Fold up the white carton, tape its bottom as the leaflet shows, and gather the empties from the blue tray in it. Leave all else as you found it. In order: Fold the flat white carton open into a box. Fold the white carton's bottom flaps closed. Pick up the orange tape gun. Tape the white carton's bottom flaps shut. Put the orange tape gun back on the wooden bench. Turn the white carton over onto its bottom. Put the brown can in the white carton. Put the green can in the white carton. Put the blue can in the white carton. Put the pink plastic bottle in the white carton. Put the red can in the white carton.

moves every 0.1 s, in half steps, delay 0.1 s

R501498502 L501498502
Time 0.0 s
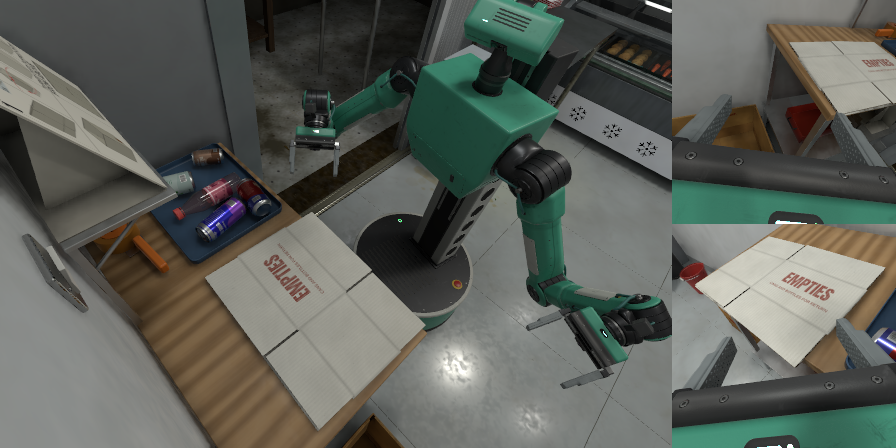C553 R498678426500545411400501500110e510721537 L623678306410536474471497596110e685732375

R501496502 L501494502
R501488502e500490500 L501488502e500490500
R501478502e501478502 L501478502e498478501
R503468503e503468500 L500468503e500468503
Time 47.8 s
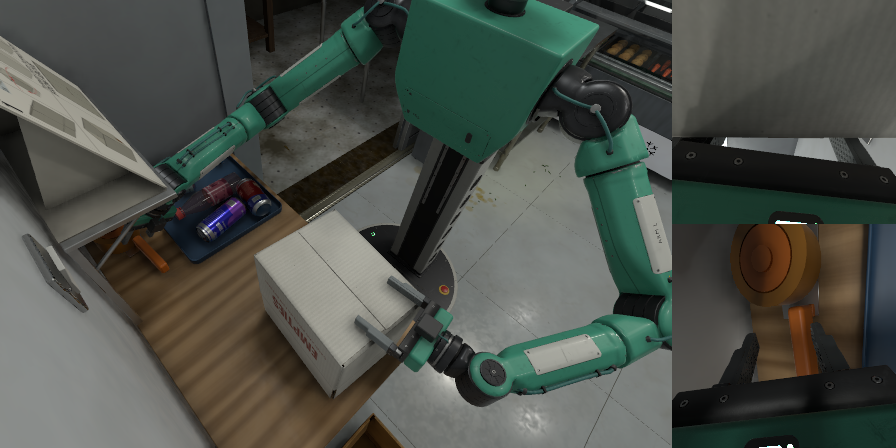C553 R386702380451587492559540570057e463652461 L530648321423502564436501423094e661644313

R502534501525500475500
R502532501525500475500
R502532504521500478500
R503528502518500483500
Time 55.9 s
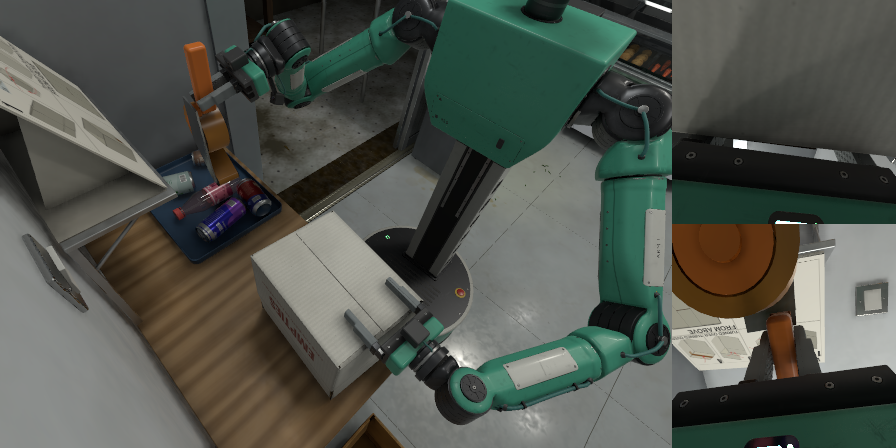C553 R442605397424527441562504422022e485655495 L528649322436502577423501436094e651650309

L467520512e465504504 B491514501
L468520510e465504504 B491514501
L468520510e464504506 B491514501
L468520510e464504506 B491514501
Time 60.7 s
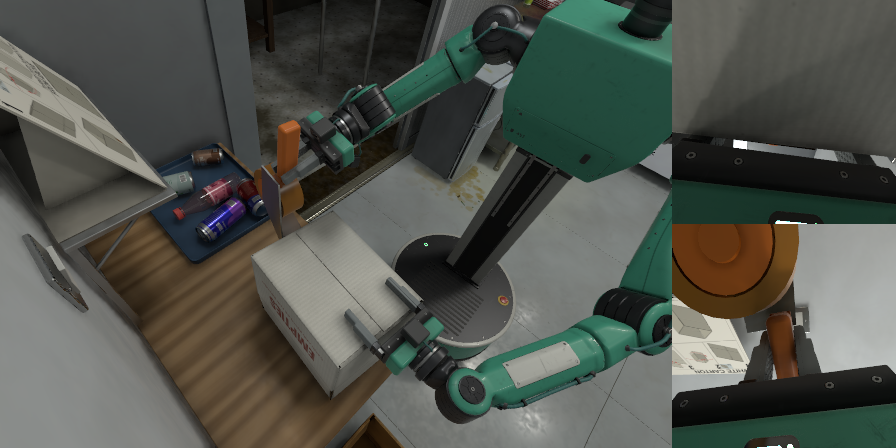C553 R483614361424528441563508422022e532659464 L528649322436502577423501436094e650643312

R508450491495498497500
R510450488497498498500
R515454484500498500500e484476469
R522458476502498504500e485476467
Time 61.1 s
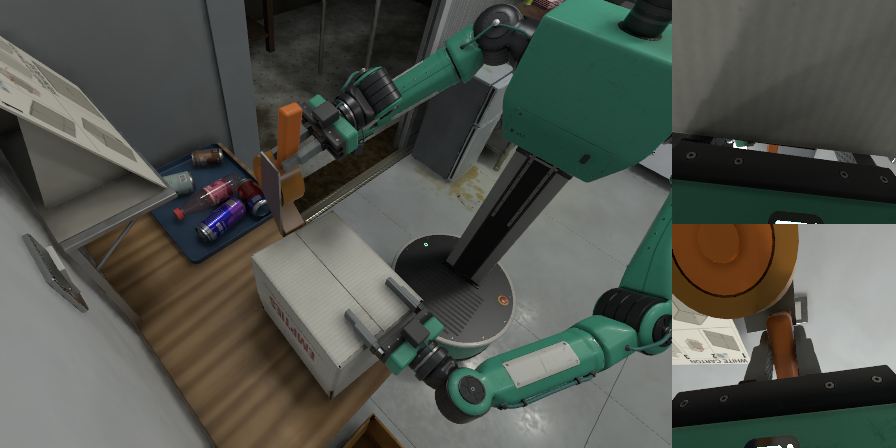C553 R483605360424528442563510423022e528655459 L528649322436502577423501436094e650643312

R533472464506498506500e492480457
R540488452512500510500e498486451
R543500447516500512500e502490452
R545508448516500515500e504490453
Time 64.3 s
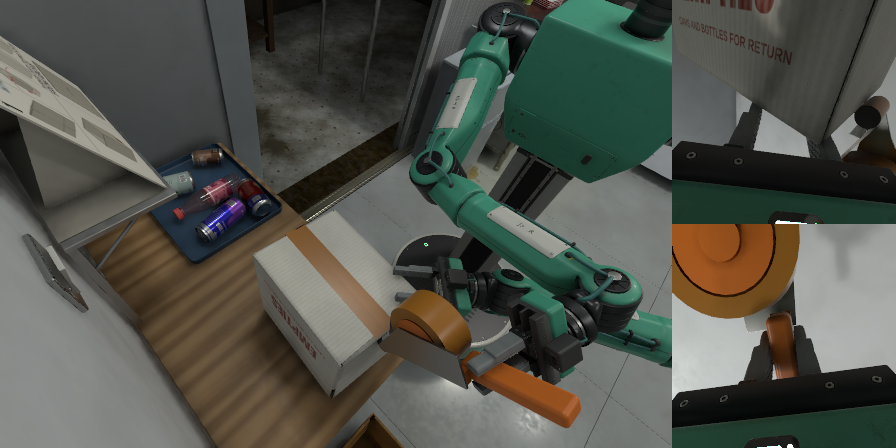C553 R553615276413518455542575449022e566630384 L541649329400498504496499400046e678627291

hold
R495496504
R495498504
R495504504
R496512502507500504500
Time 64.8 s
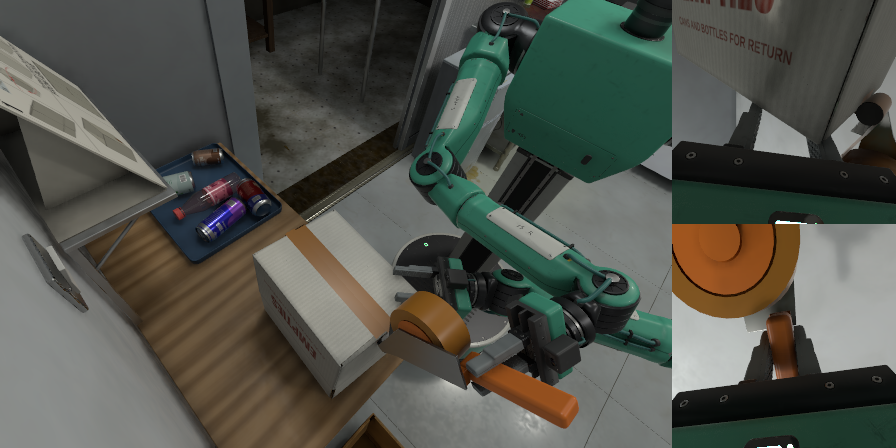C553 R553616277412518455542576449022e566631384 L541649329400498504496499400046e678627291

R496520502507500507500
R496526502507500507500
R495530504
R494528506
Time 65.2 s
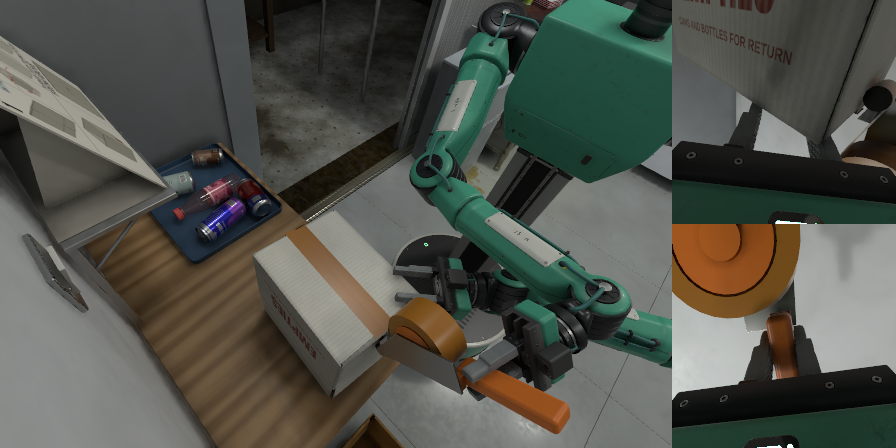C553 R553622276412518455541577451022e567633385 L541649329400498504496499400046e678627291

R491526506e495504504
R491524506
R486504515497500498500
R477480525488500490500
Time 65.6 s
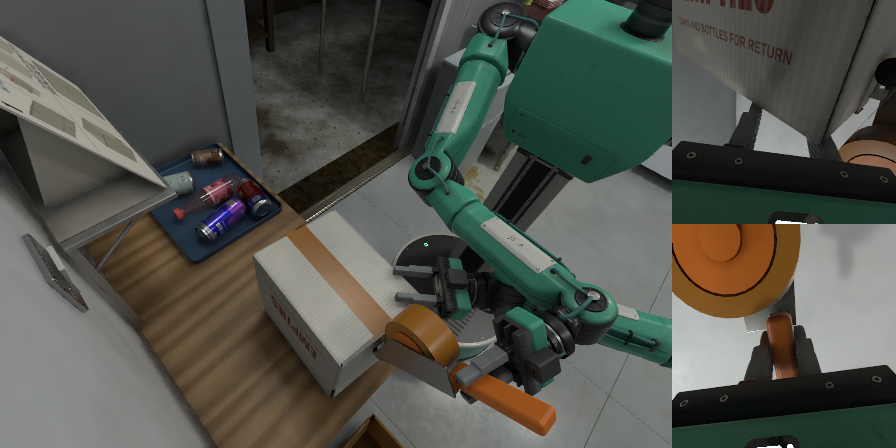C553 R552626277413518455542575449022e566635387 L541649329400498504496499400046e678627291

R472464532482500484500
R471464534480500483500
R472470532479500484500
R473478530481500488500
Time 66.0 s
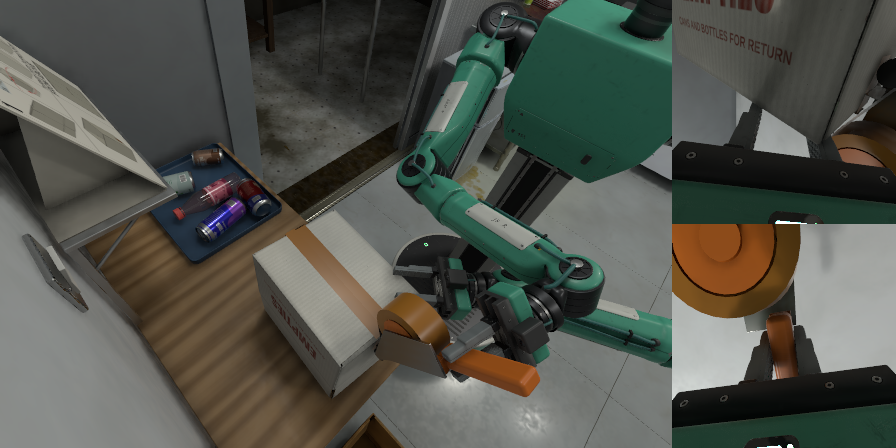C553 R547620283416523451552558437022e560639392 L541649329400498504496499400046e678627291

R482484521490500494500
R493492507
R510492488
R525484468
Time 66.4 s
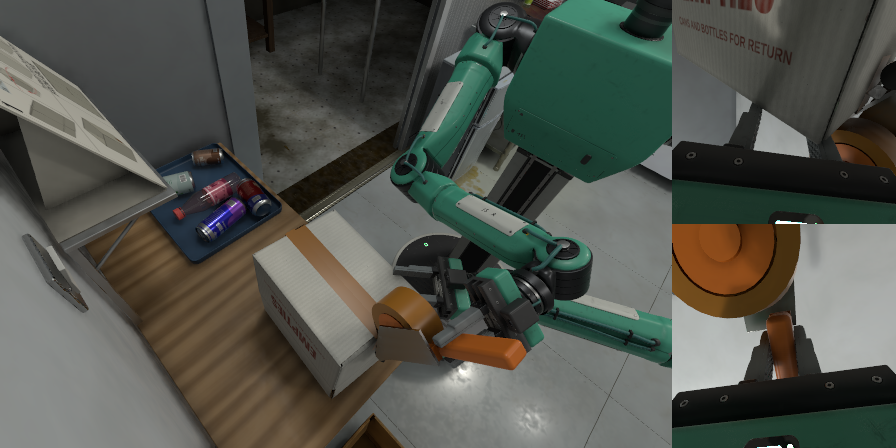C553 R546618284417523450554553434022e560639392 L541649329400498504496499400046e679627291

R532458461e530456457
R529436466e525444457
R518452483500500500500
R505480496
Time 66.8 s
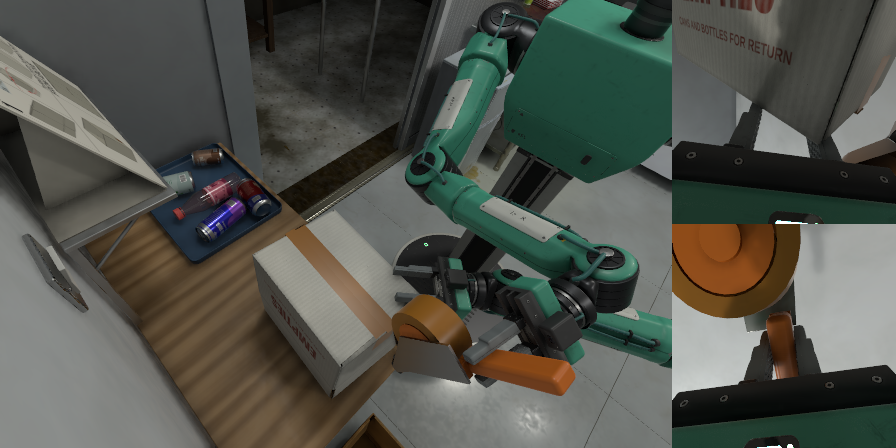C553 R552609277416523450554553435022e565632386 L541649329400498504496499400046e678627291

hold
hold
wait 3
R498498503
R497498505
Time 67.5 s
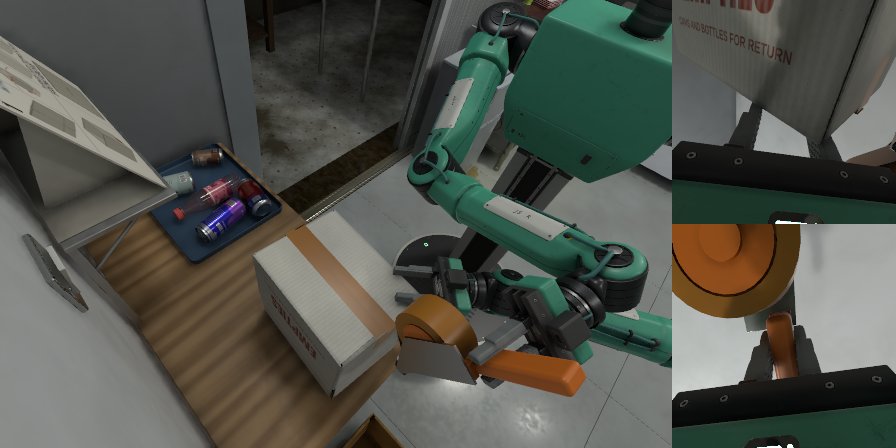C553 R552608277417523450554553434022e565630385 L541649329400498504496499400046e678627291

hold
hold
R499498502
R498476503 L502508504
R493428507497500498500 L502478504
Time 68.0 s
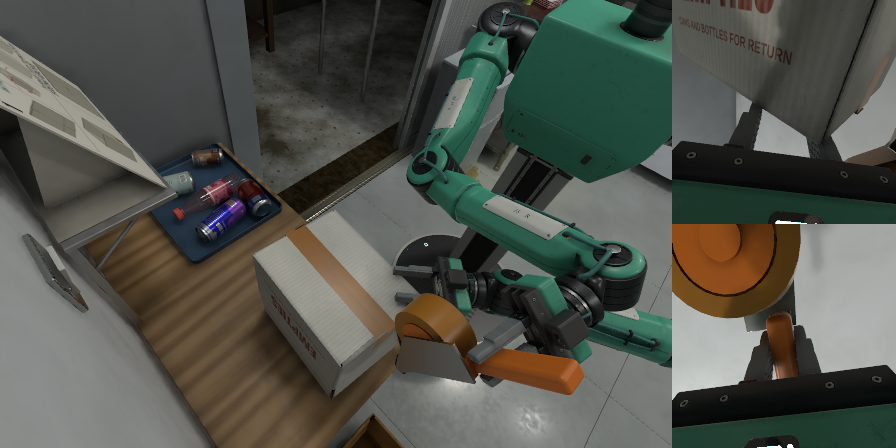C553 R552608277417524450554553434022e565631385 L541649329400498504496499400046e678627291

R479396522492500495500 L510452485510506492511
R459396550490500494500e460466507 L527446451529516485500
R443418570488500492500e443486526 L541464436541520484508
R434446577488500492500e443506537 L542488441542516494500
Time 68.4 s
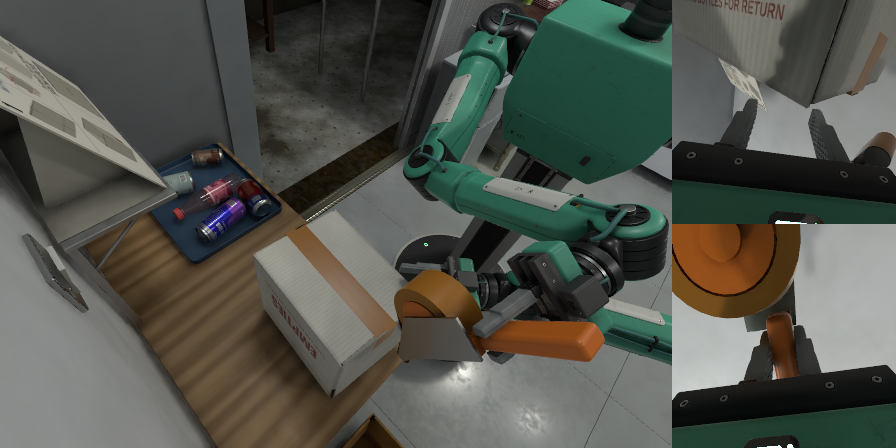C553 R545589284418525449557545431022e557624386 L545641321401506512489514402064e688619287

R433466578489500491500e446520544 L539504449538510503507
R431482586489502491500e446528551 L543520451533506507500
R434492593488502492500e449536558 L546524458528508508511
R440496602490500494500e451542566 L562534452513514509500
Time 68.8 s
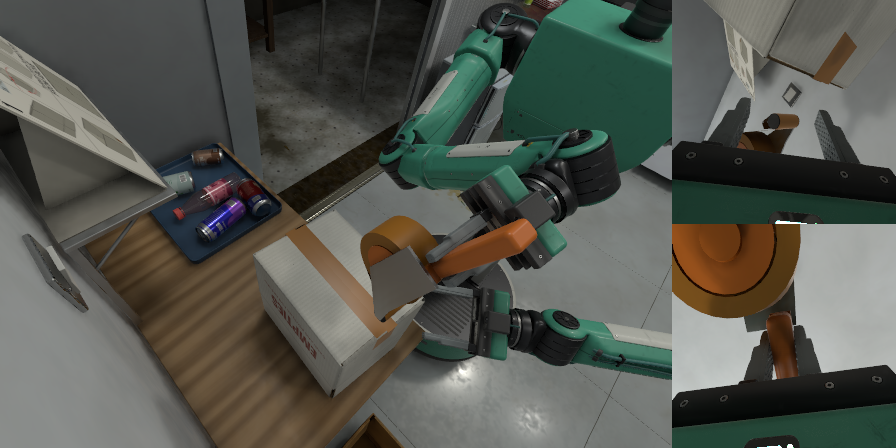C553 R530582301420526446560534428022e546630397 L554643310402500521481540410081e702646299

R445502609491500492500e453544570 L582548443497522508508
R455504616493502493500e458544573 L594558442483528508500
R463506621493502496500e462544578 L600564443470530509500
R471508627493500496500e467546581 L605566446464532512500
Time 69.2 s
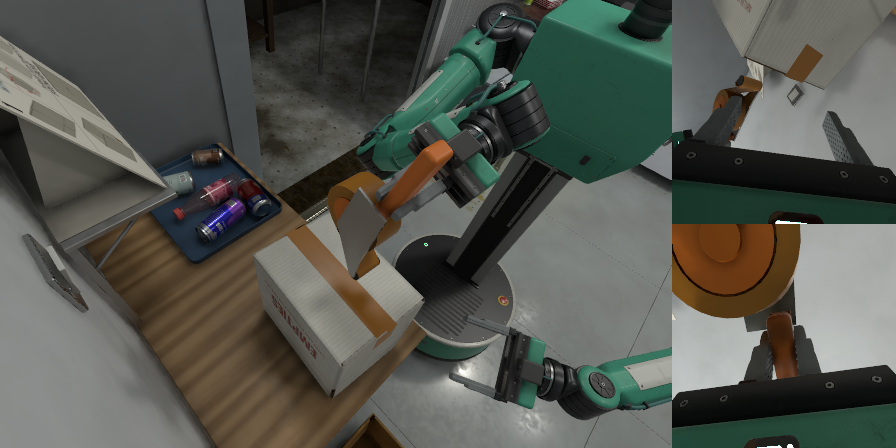C553 R521582321421527444562526426022e539637408 L569652299406497535466537414090e709656307

R475510629493500496500e469544585 L608566450464534512500
R476512630493502496500e476540586 L613562453471536512500
R476510630493502496500e480538587 L618556457476538511500
R477510625494500494500e485536587 L617552461482538513500
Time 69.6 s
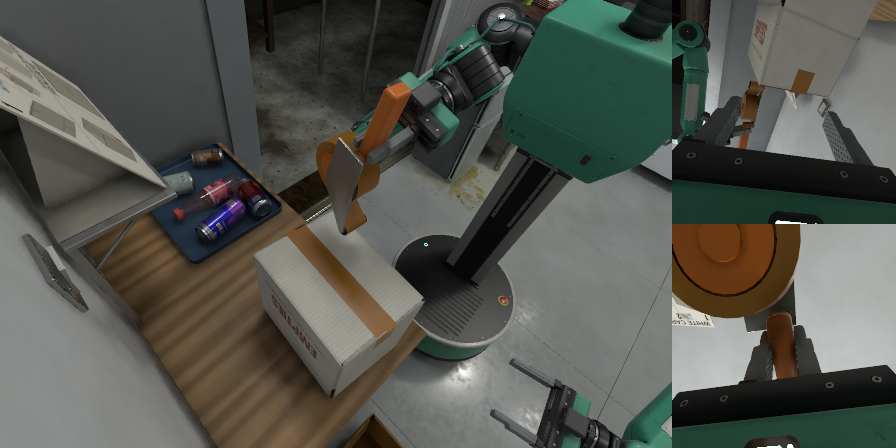C553 R514585352422527443562519424022e531648431 L596668286420500561440511421090e714655307

R476510623496500495500e488534590 L618548464488536511500
R485506583e492524561 L579530480493524507500
R495502535e497510524 L529508495
Re500504504 L502500501
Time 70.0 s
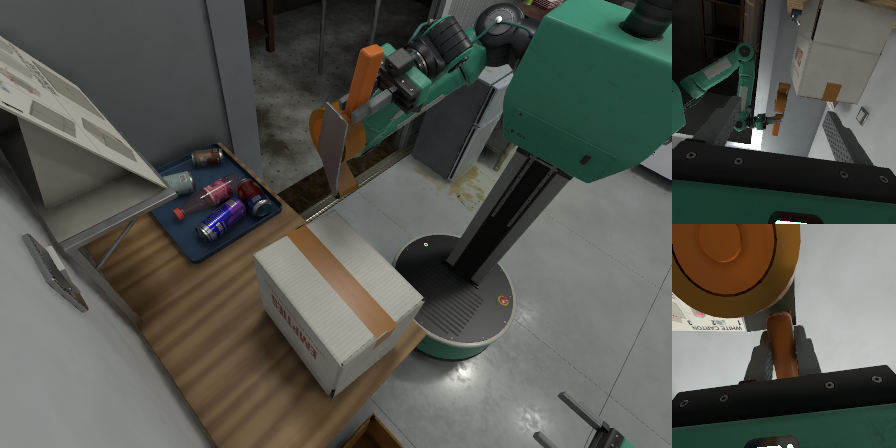C553 R510586373423527442563515424022e530652443 L617676279434500576424500434090e713653305

R500498500500500500500
R502498501 L499498502
hold
hold
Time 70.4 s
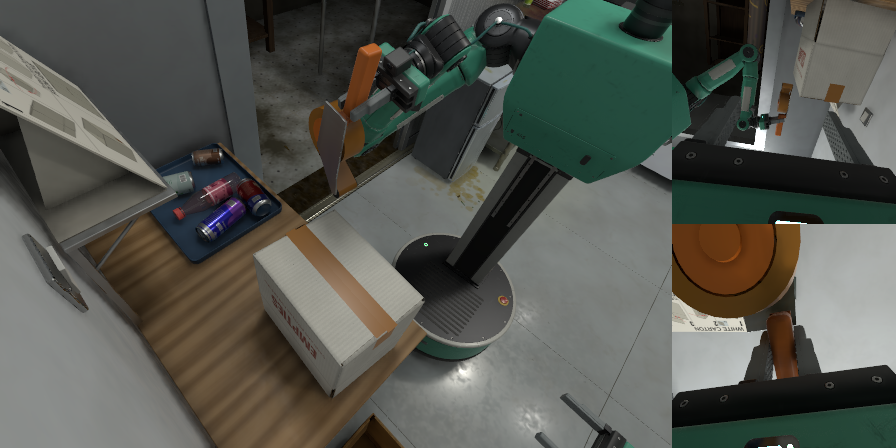C553 R510587373423528442563515424022e530652443 L617677279435500576424500435090e712653305

hold
R502496504
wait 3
B502496500
B507487500
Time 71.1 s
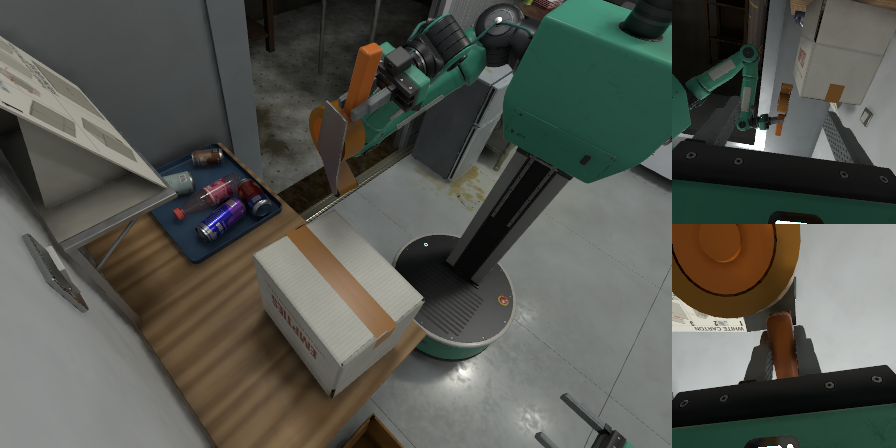C553 R510586373423527442563515424022e529652444 L616677279435500576424500435090e712653305

R498500506498500499500 B514477499
R490502508498500499500 B519467498
B524459498
L500496504 B528451498
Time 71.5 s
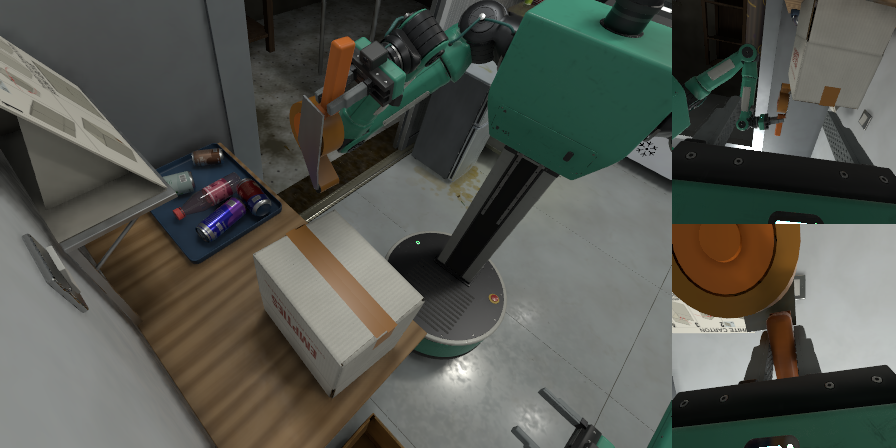C553 R494587377423528442563514423022e514653448 L600677282435500576424500435090e695653308

B530448498
B531445497
B532444497
B531445498
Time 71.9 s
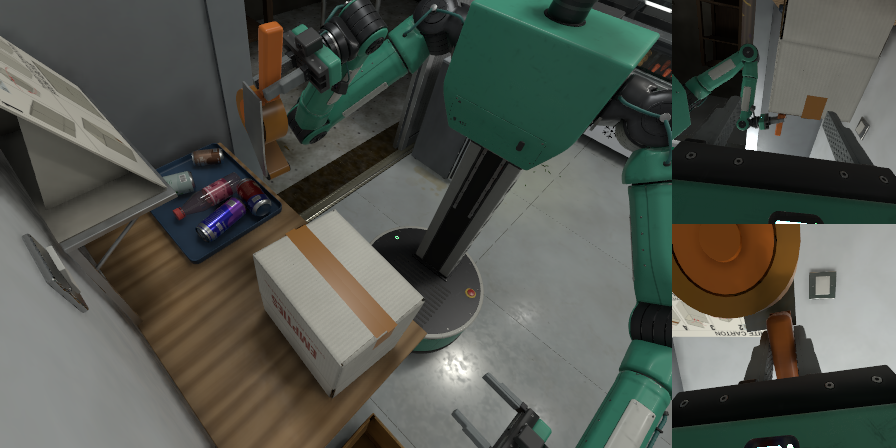C553 R471587384423527443562514423022e495653453 L576676288436500577423500436090e675653312

B529450498
B526455498
B522462498
B517471499
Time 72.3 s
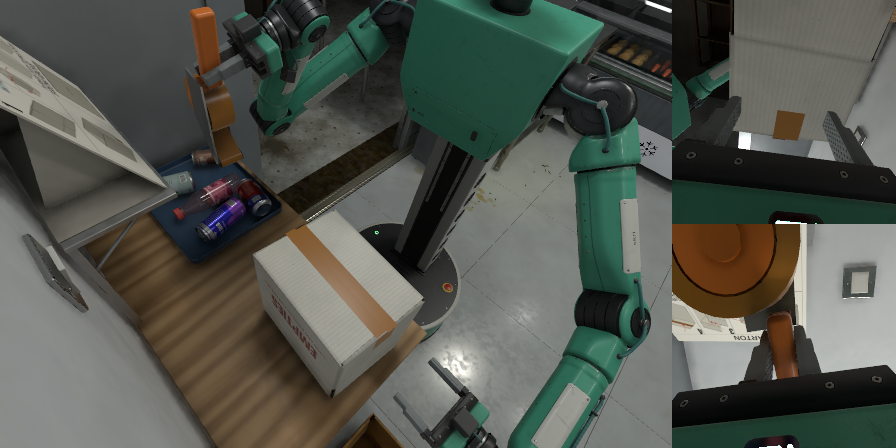C553 R444587391423528443562514423022e465653461 L548676295436500577423501436090e645653319

B511481499
B505490499
hold
hold
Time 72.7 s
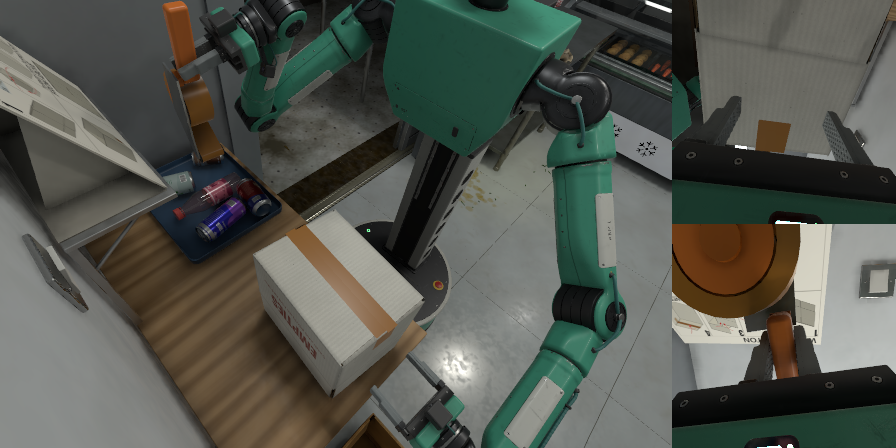C553 R437587393422528443562514422022e459653463 L542676297436500577423500436090e639653320

hold
hold
hold
hold
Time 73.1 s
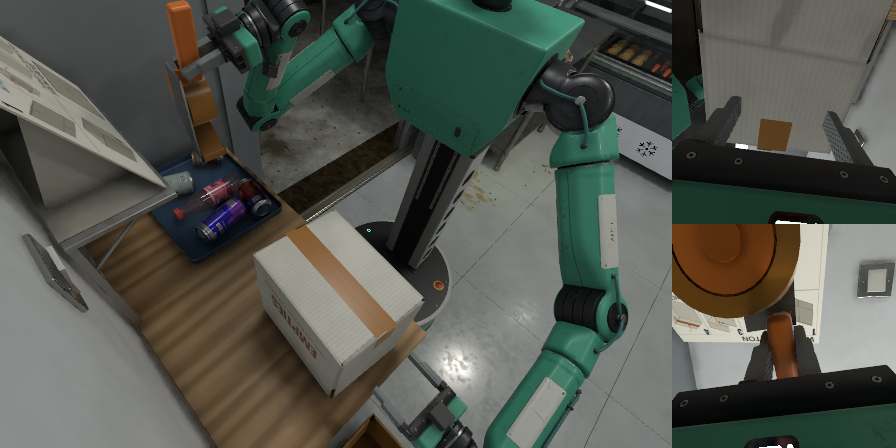C553 R438587393422528443561514422022e459653463 L542676296436500577423500436090e639653320

hold
hold
hold
R483546501520482491500
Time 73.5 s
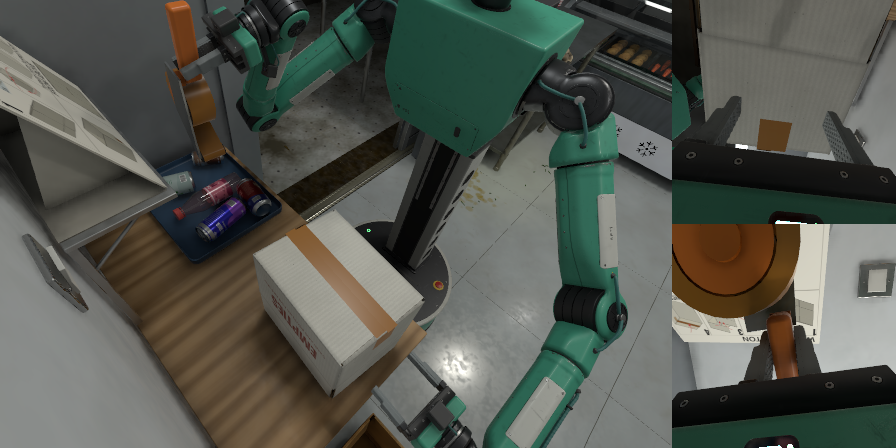C553 R438587393422527443561514422022e459653463 L543676296436500577423500436090e639653320

R462598500538464483500
R455624508544456485500
R462626512541454490500
R472630516540454499500
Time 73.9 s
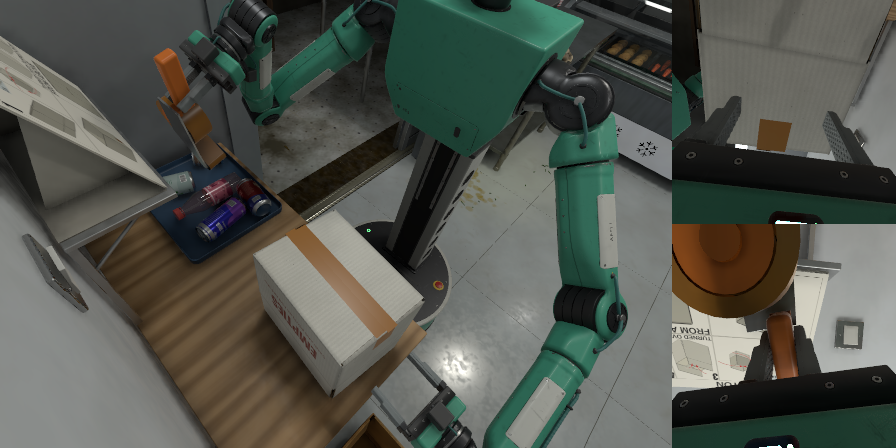C553 R430611393446552434583525451022e461659482 L542676296436500577423500436090e639653320

R480628518538458507500e519518596
R481626516537460520500e520512590
R479620508536460534500
R473610498534464544500
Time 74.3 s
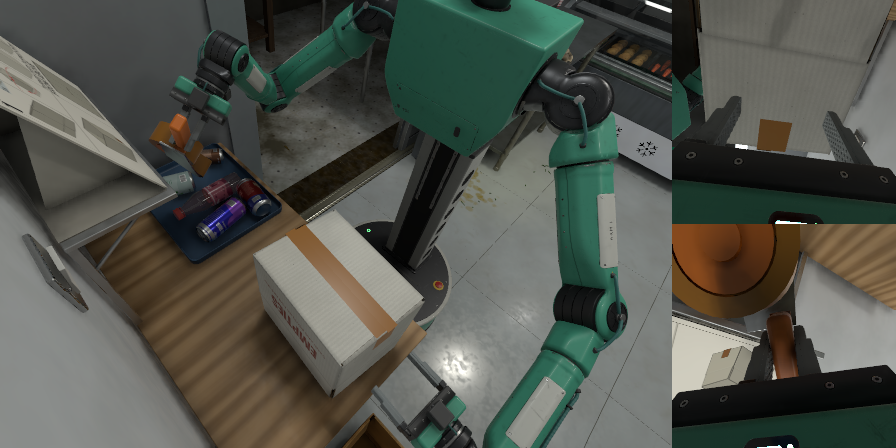C553 R426636395458563435589542483022e465662498 L543676296436500577423500436090e639653320

R467596492533472550500
R459588487536478552500
R449586483538482553500
R438588486541486551500
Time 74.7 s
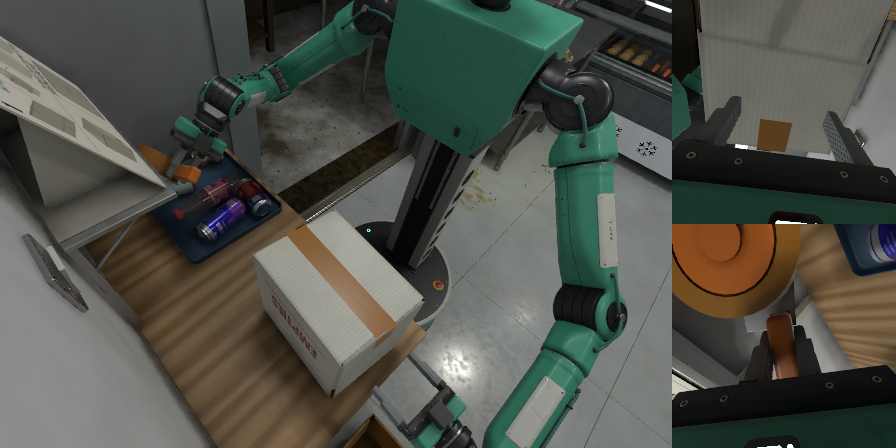C553 R417658393448562441568572515022e466660509 L543676296436500577423500436090e639653320

R428590487546490544500
R416580477545496534500
R410572464544502524500
R415568462540506511500
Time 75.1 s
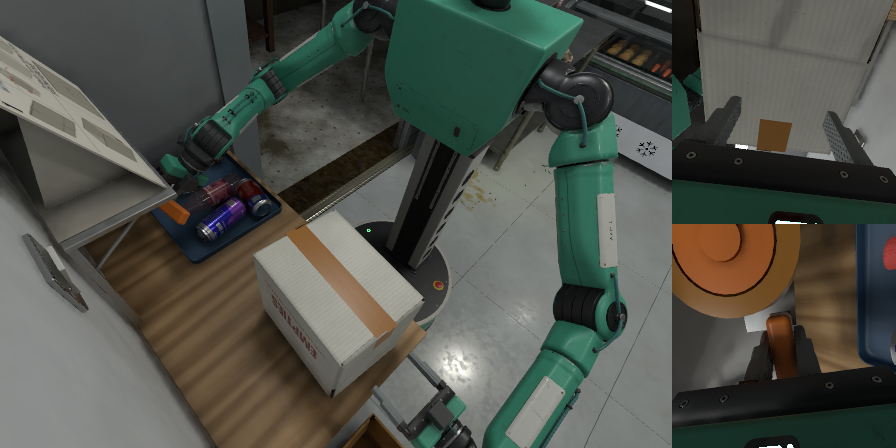C553 R400678388434562457545578544022e463658503 L542676297436500577423500436090e639653320

R433564468536506499500
R454564476537504485500
R473562483538502476500
R487554490537502471500
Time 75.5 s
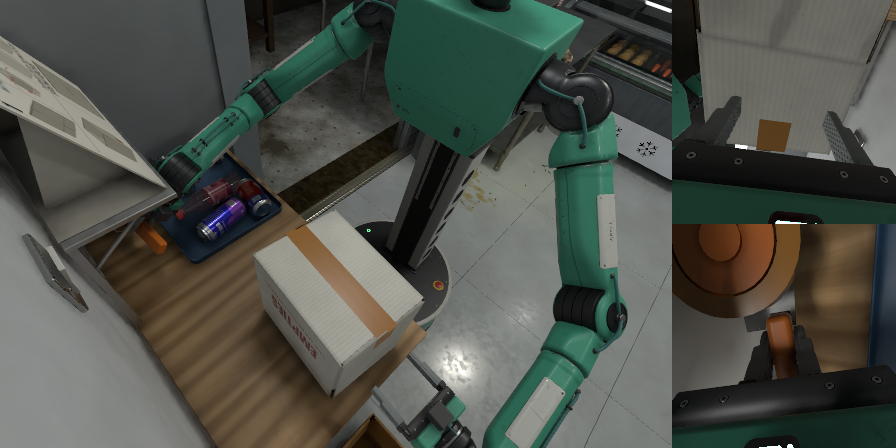C553 R386696381441579481553555564022e458655477 L542676296436500577423500436090e639653320

R496548495536502468500
R500542500536500468500
R502538504535500470500
R504534505531500472500
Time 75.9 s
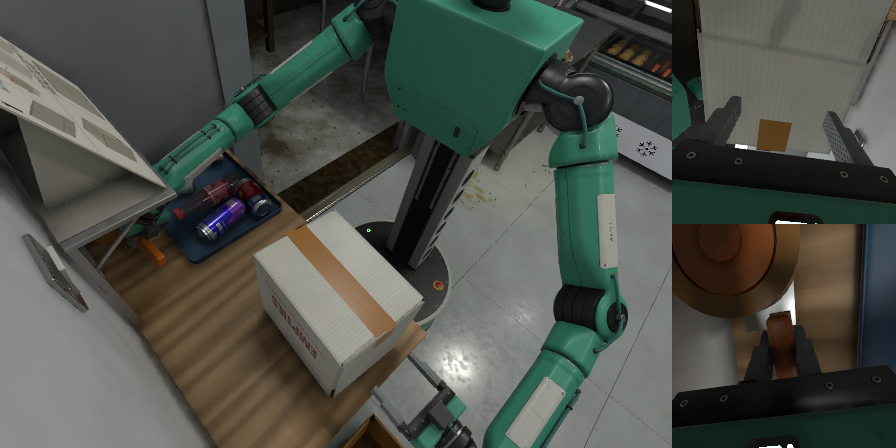C553 R386707381462593500563525574022e457650462 L542676296436500577423500436090e639653320

R506530506527500474500
R506524506519500484500
R503518507512500496500
R503508507507500500500
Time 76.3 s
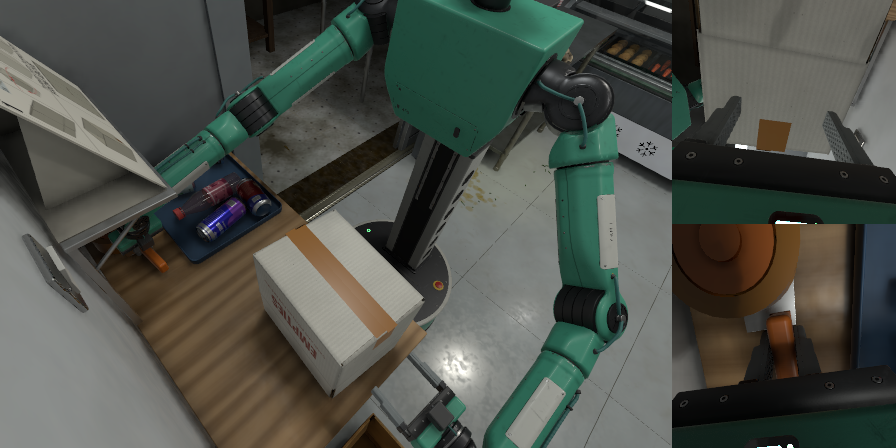C553 R387714381479596516565501576022e460639441 L543677296436500577423500436090e639653320

R503500507502500501500
hold
hold
R502502504500500500534
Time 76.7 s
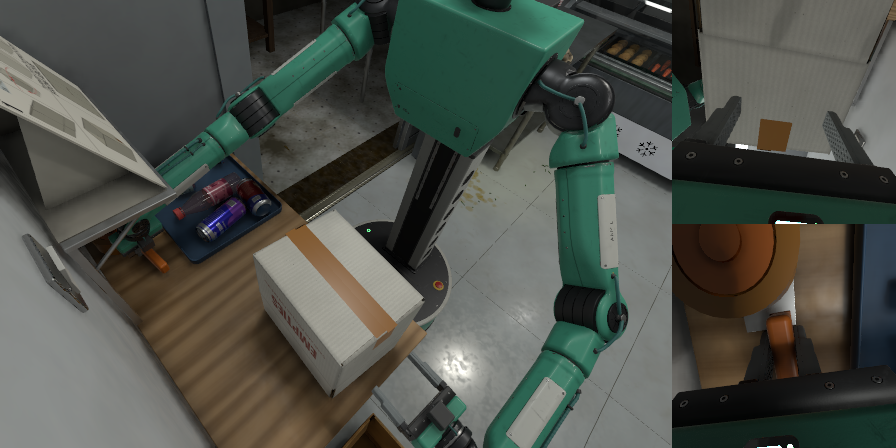C553 R387715381479596518565500576022e461637437 L543676296436500577423500436090e639653320

hold
hold
hold
hold
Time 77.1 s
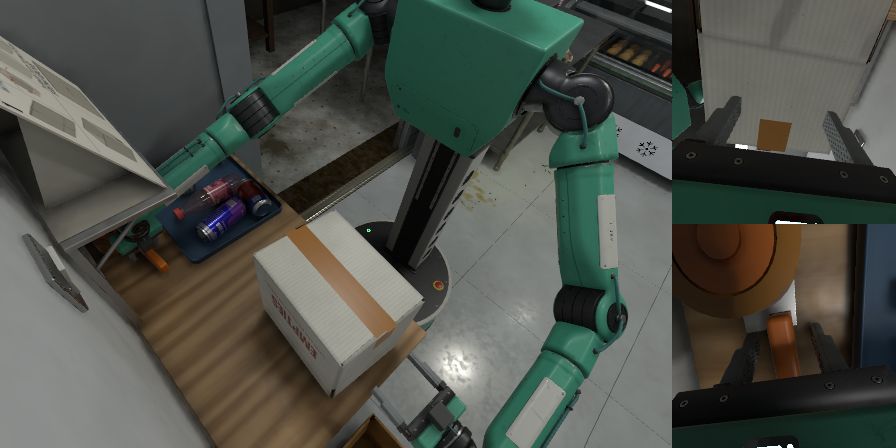C553 R387716381480596518565499576056e461637436 L543677296436500577423500436090e639653320

R503496507
R501494505498500503500
R501482503492500509500
R500468500483500516500
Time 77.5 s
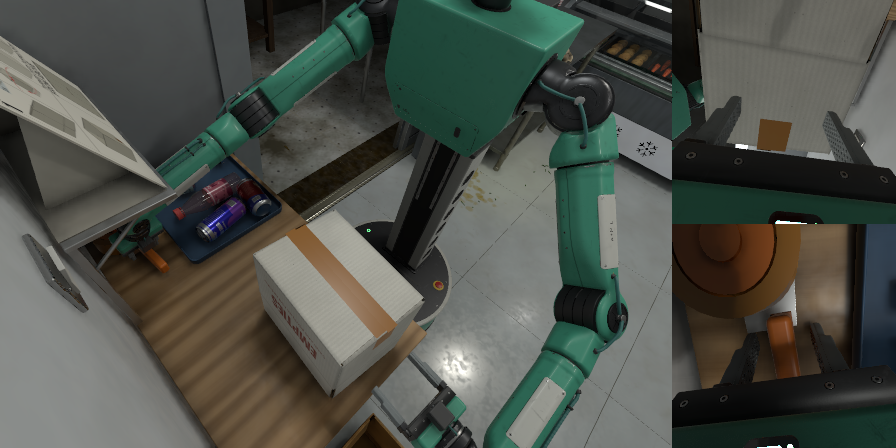C553 R387714381476596516564503576056e460640441 L543677296436500577423500436090e639653320

R500458500477500523500
R500452500471500529500
R503446502465500535500
R507442507463500538500
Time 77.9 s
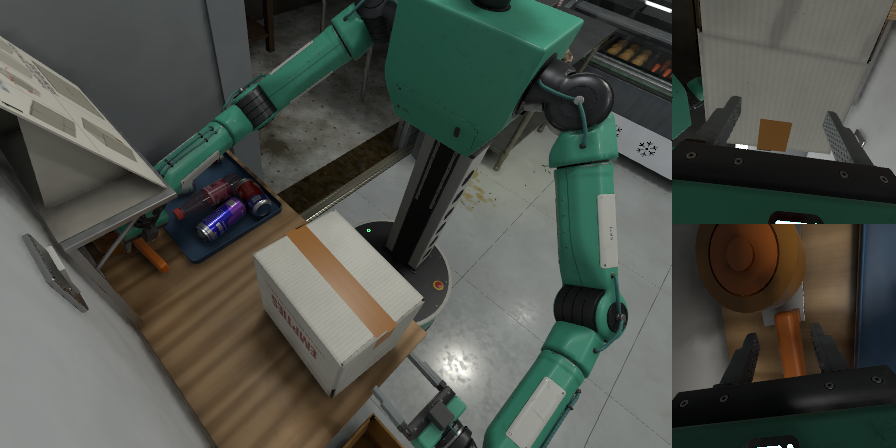C553 R386705381459591500562528574056e457648458 L543676296436500577423500436090e639653320

R520436513459498536500
R536426517458496531500
R552422506458492514508
R567424482462484489500
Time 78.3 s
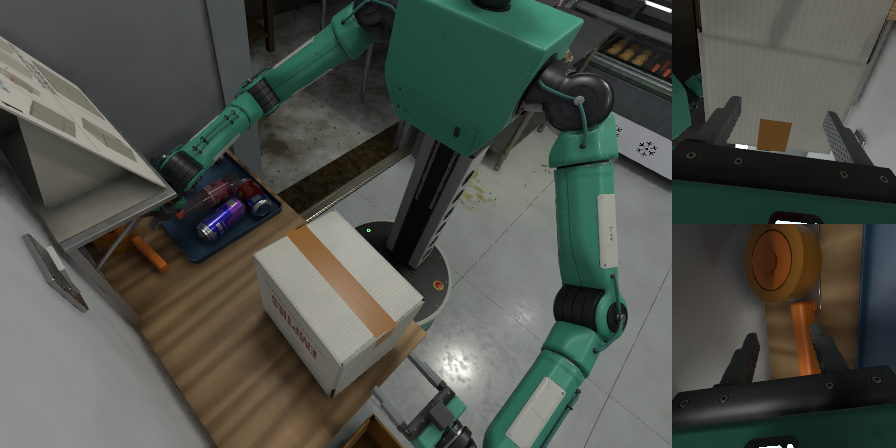C553 R392691383439575474550562561056e458656482 L543676296436500577423500436090e639653320

R584440467464478466510
R601466465467474454500
R612488470470472446507e516516517
R618498476472474446500
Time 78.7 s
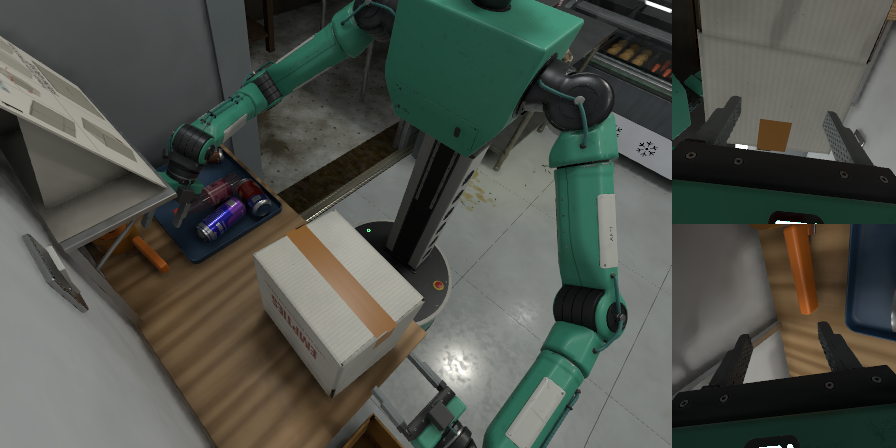C553 R414680376470577443559562552078e460658494 L543676296436500577423500436090e639653320

R619498479473474444507
R622494481473474444500
R620488484474476442504
R619484486474478442500
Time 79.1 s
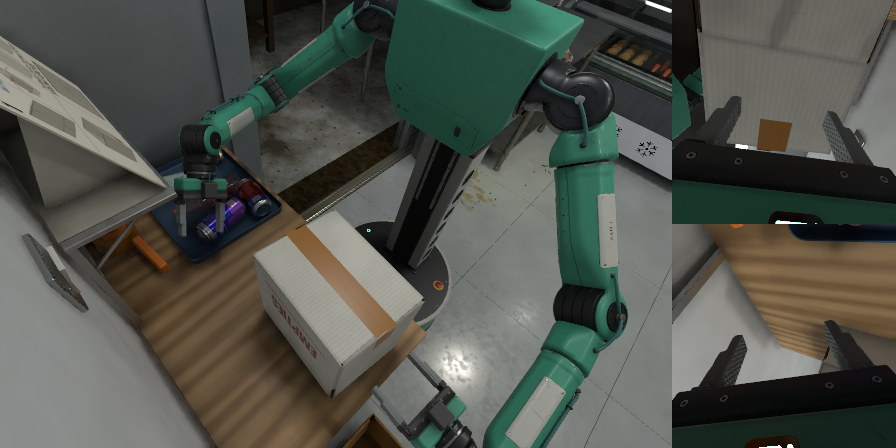C553 R440679372512567427572545553089e466663497 L543676296436500577423500436090e639653320

R617482489474478442500e547546491
R617480492474478439500
R612480493474480442500
R608482496474480442500
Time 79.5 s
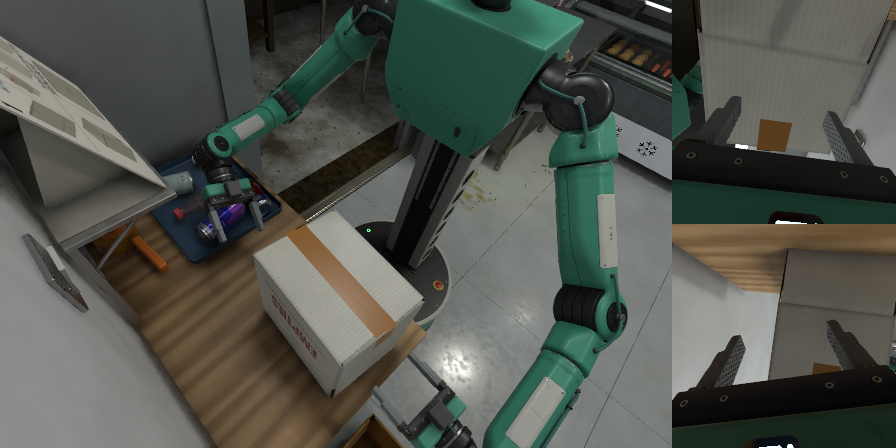C553 R462675369544543421578526557089e474670496 L543676296436500577423500436090e639653320

R600492498477484442500
R593510501478488440500
R569516502481492454500
R532508501490498478500
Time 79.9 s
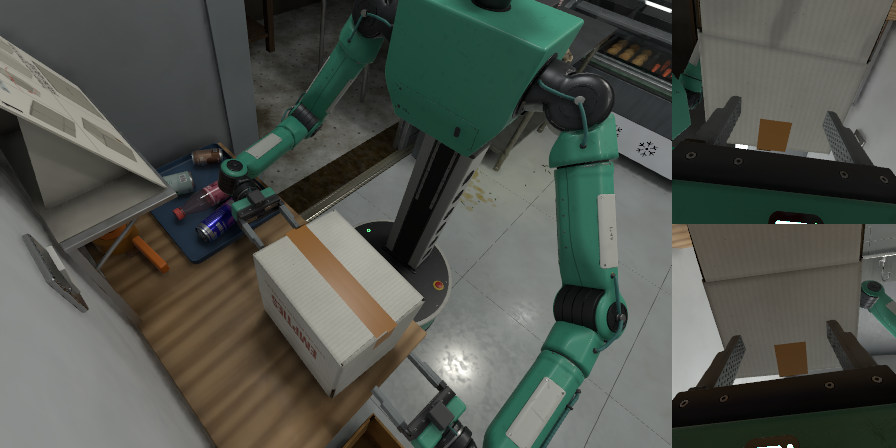C553 R483676369563505422578502563089e491681493 L543676296436500577423500436090e639653320

hold
hold
hold
hold
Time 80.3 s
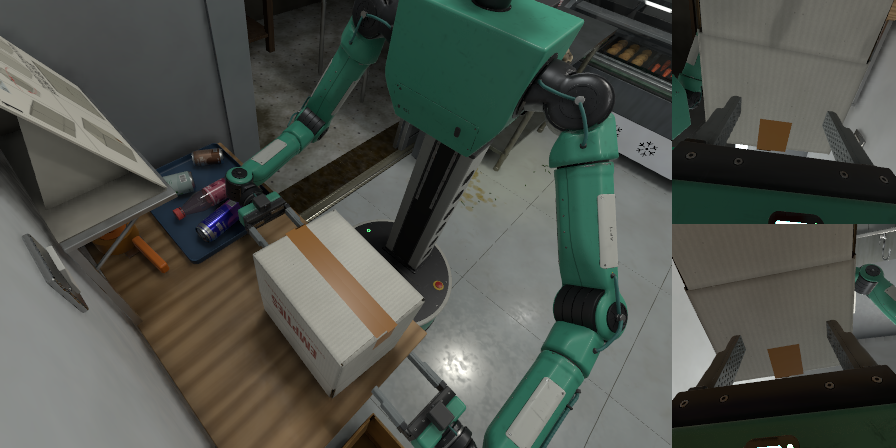C553 R485676368563500422578500563089e496684492 L543676296436500577423500436090e639653320

hold
R499498502
hold
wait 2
R515516483 L485516521
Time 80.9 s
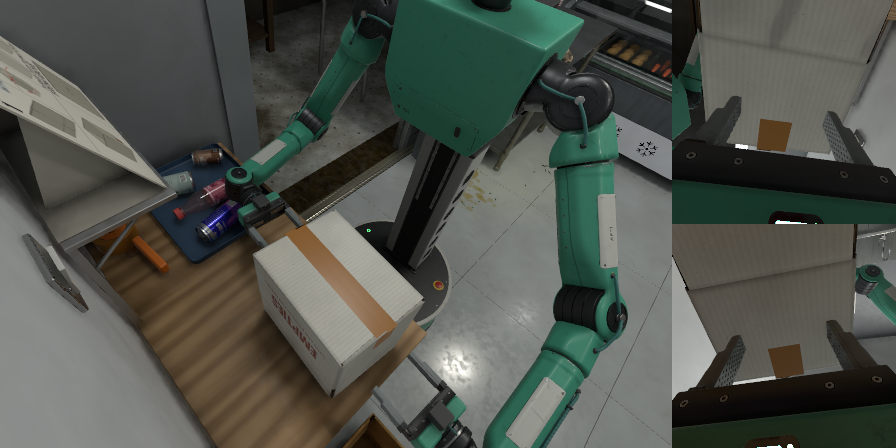C553 R484676368563500422578500563089e496684492 L543676296436500577423500436090e639653320

R527532467 L470532538
R529530464 L468530541
R521516473 L476516532
R520506479 L481506528
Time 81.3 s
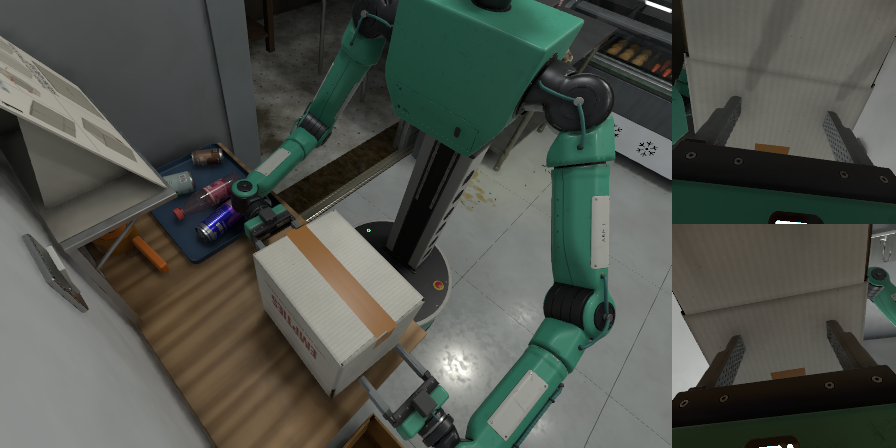C553 R490682361563500422578500563089e499686486 L537682303436500577423500436090e636657323

R517500484 L484500523
R510498492 L491498515
hold
hold
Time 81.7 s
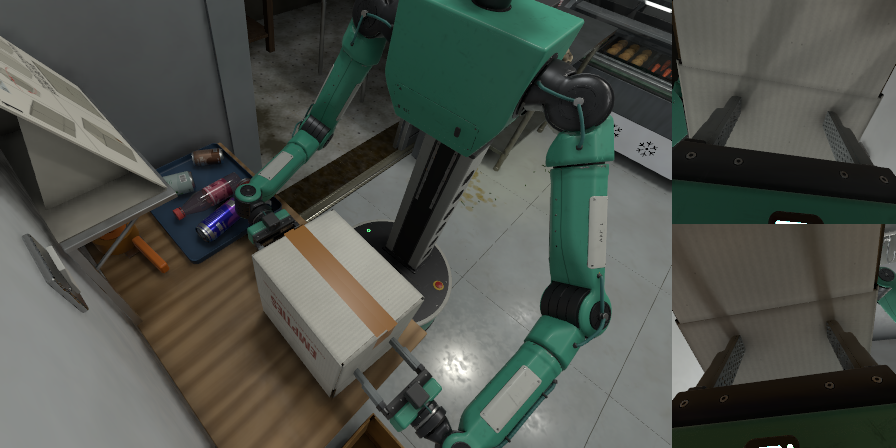C553 R491683359562500422578500562090e500686485 L535683306437500578422500437090e636658324

R510474499501496498500 L493474507502498497500e509492494
R510452499505496491500 L493452507507496493500e518484490
R511448497519496476500 L495448509519496476500e521482489
R512460500534496460500 L498460511533496461500e521482489
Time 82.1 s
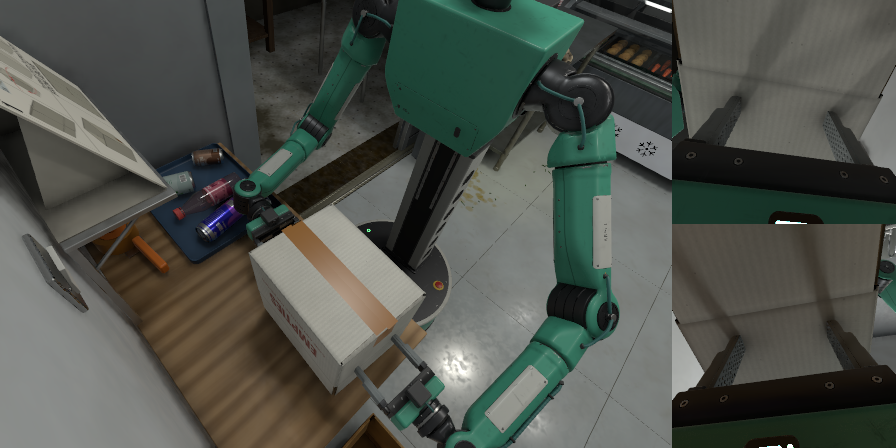C553 R491677359562500422578493562090e499685485 L535677306437500578422507437090e638656323

R512474500542494451500 L497472512542496451500e518484490
R512480500545494445500 L496478510547496447500e514492497
R513482498548496440500 L498482511550494441500e512498500
R512484500551496440500 L497484512554494439500e511504505
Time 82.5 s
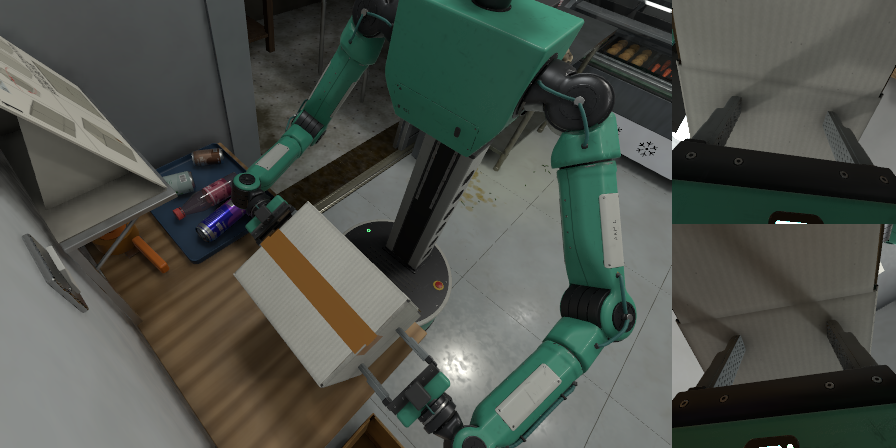C553 R491672359563500423562440550090e493683487 L536671306436500577438560449090e643652320

R512486500551496440500 L499486513554496439500e509504505
R510488499550496441500 L499490513553496441500
R508490498548496445500 L497492512549496443500e508502502
R511494497548496448500 L499494513548498445500e506502501
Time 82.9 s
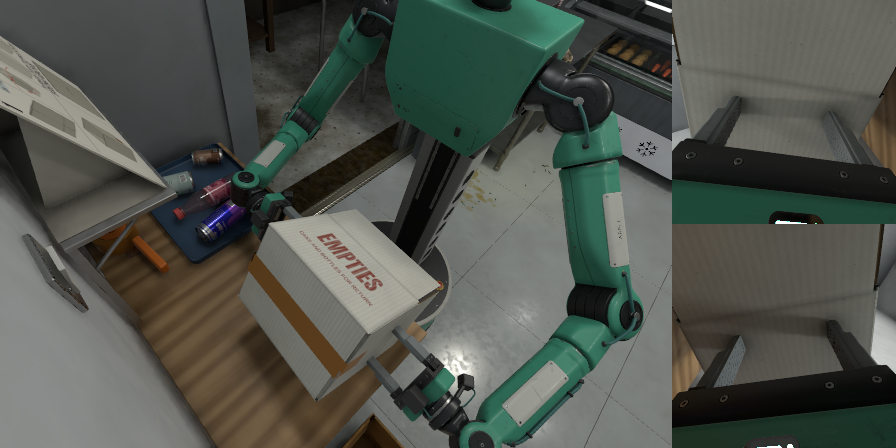C553 R492670359565500424530408526090e489681488 L537669307434500576470592474090e646652321

R510496499548496448500 L499496513549498446500e503506507
R510498499549498446500 L499494513549498446500e504504505
R510498499553498443500 L499496513553498443500e503502502
R512502500553496443500 L499496513553498443500e502504504
